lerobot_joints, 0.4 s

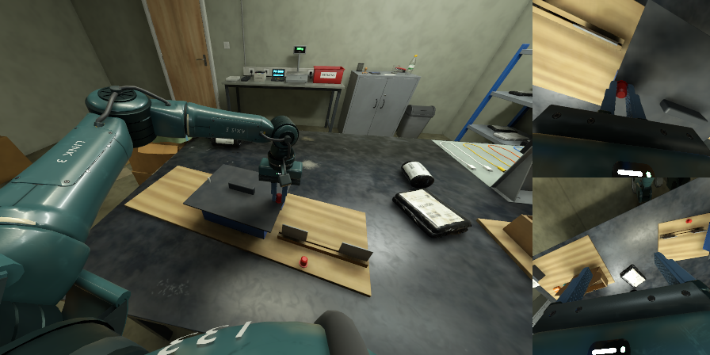R joints -1 131 31 86 -46 115 -161, 327 -384 479, 0 0 -100, 0 100 0, 110. L joints 103 29 -109 91 -79 77 -113, 493 119 122, 0 0 -100, -13 99 0, 17. Torso joints 341. Base. Head 19 38. Camera 111 28 502, 75 26 -62, 32 -95 0
{"right_j1.pos": -0.9, "right_j2.pos": 131.1, "right_j3.pos": 31.4, "right_j4.pos": 86.0, "right_j5.pos": -45.9, "right_j6.pos": 115.0, "right_j7.pos": -161.3, "right_grip.pos": 100, "left_j1.pos": 102.6, "left_j2.pos": 28.8, "left_j3.pos": -108.5, "left_j4.pos": 91.1, "left_j5.pos": -79.2, "left_j6.pos": 77.3, "left_j7.pos": -113.1, "left_grip.pos": 15, "t1.pos": 341.3, "forward.pos": 0.0, "left.pos": 0.0, "turn_left.pos": 0.0, "pan.pos": 19.0, "tilt.pos": 37.9}

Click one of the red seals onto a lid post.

{"right_j1.pos": -0.9, "right_j2.pos": 131.0, "right_j3.pos": 31.4, "right_j4.pos": 86.2, "right_j5.pos": -46.0, "right_j6.pos": 115.0, "right_j7.pos": -161.3, "right_grip.pos": 100, "left_j1.pos": 102.7, "left_j2.pos": 28.7, "left_j3.pos": -108.4, "left_j4.pos": 91.2, "left_j5.pos": -79.0, "left_j6.pos": 77.5, "left_j7.pos": -112.5, "left_grip.pos": 28, "t1.pos": 341.7, "forward.pos": -0.2, "left.pos": -0.1, "turn_left.pos": 0.0, "pan.pos": 19.0, "tilt.pos": 37.9}
